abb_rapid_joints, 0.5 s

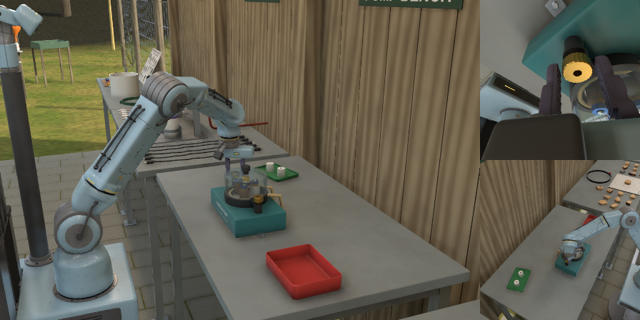R joints -1 34 37 90 -43 74 -40, 544 225 114, 0 0 -100, 89 -46 0, 35. Torso joints 394. Base. Camera 91 -1230 671, 30 90 -32, 95 -32 -1
MoveAbsJ [-1.0,34.3,36.9,90.4,-43.2,74.4,-40.0], vmax, fine, tool0;
g_MoveTo 35.1;
Set_torso [393.8];
Set_base [0.0,0.0,0.0];

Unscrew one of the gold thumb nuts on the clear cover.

MoveAbsJ [-10.6,33.8,22.7,86.1,-34.8,74.2,16.8], vmax, fine, tool0;
